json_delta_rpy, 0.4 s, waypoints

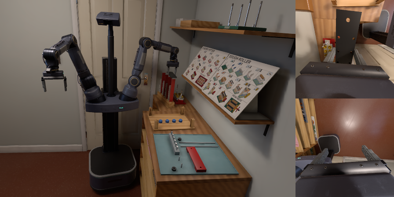R 362 -400 349, 0 0 -100, 0 -100 0, 110. L -3 584 349, 1 0 -100, -21 -98 0, 58. Base. Camera 1605 -179 772, -88 29 -37, 29 95 7

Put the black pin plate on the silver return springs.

{"right": {"position": {"x": 0.5, "y": 1.0, "z": 0.2}, "rotation": {"roll": -0.1, "pitch": 0.0, "yaw": 0.0}}, "left": {"position": {"x": -86.1, "y": 132.9, "z": -22.7}, "rotation": {"roll": -0.1, "pitch": 0.4, "yaw": 1.7}, "grip": 0.45}}
